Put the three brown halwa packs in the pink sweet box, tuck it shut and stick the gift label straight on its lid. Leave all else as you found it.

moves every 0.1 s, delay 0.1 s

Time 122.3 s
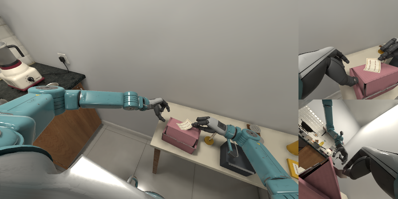C546 R553628328429559538448419528000t515537624i517546624m507545562e585591245 L518626341558577472456500410036t515489625i515418625m506456575e412571314

L511499501t500499500i500501500m499500500
L511499501t500498500i500503500m500500499
L511500500i500499500m500500501
L510501498i500499500m501500500
L508504496
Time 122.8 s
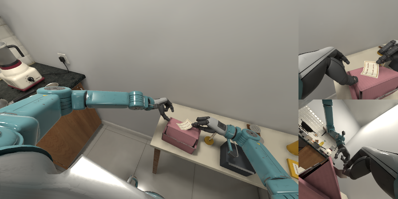C546 R553628328429559538448419528000t515537624i517546624m507545562e585591245 L524626341558577472456500410032t515486625i516422626m506457574e417573315

L505506494
L504507493m499500500
L503505495
hold
hold
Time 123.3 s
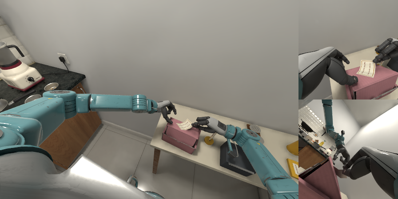C546 R553628328429559538448419528000t515537624i517546624m507545562e585591245 L527628339558577472456500410033t515486625i515421625m506457574e419576314

hold
R496499498498500497500 L499506496
R491497496497501495500 L498511493
R488498493497502495500 L497513492
R487499491497502495500 L497513493
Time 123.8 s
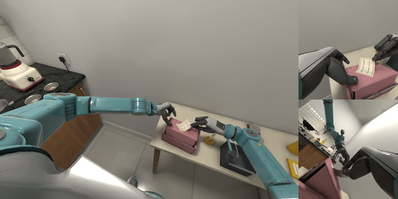C546 R551628327431562537445422530000t515537624i517546624m507545562e587593241 L527631337558577472456500410032t515486625i515421625m506457574e419577313

R487501491497502495500e502509481 L497513494
R488502492498501496500e501507484 L497514495
R489504492498501496500 L498514496
R489505492497502496500 L498515497
R489505493497502496500 L499515498t499501500
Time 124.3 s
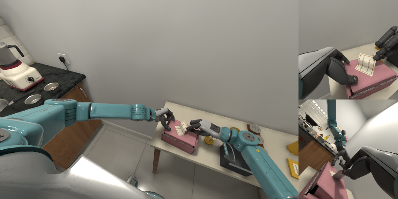C546 R545629322439571536439429536000t515536624i517546624m507545562e589597232 L526638334558577472456500410032t516485625i515421625m506457574e419581310

R491506493497502496500 L499515498
R494503496 L499510499t498501500
Lt499500500
R500500500500500500500 Li498500500
hold
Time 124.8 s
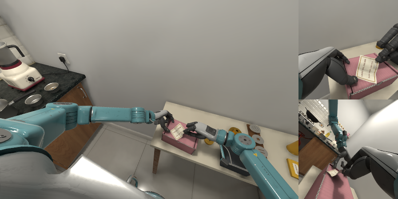C546 R541631320443574535437433539000t516536624i517546624m507545562e590598228 L525642334559576473456501410032t515486625i517421625m506457574e419584308

hold
hold
R500495501500501501500 Li497499500
R499489502501502501500
R499486502501502502500
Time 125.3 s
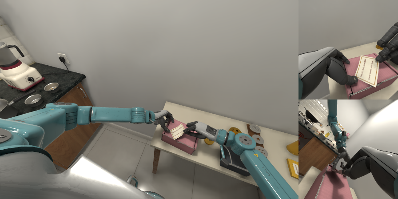C546 R541629320443574536438433540000t516536624i517546624m507545562e591598227 L526641334559576473456502410032t515486625i516421625m506457574e419584308

R499486500501503502500
R501486497502507503500 Li498498500
R503486493503511503500
R504487490504514504500
R505490489504516504500
